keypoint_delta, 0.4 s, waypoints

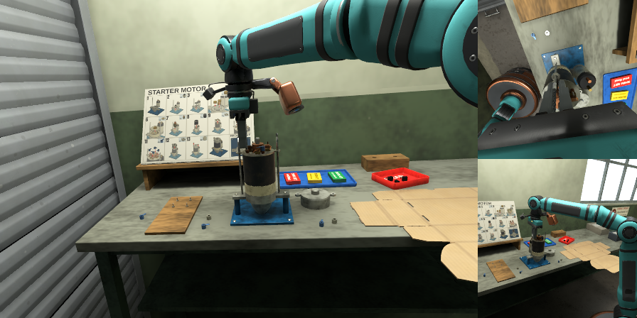R -1 170 738, 0 100 0, 8 0 100, 8. Camera 385, -2 28 96, 100 8 0

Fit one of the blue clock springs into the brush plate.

R500496500498499485501500515
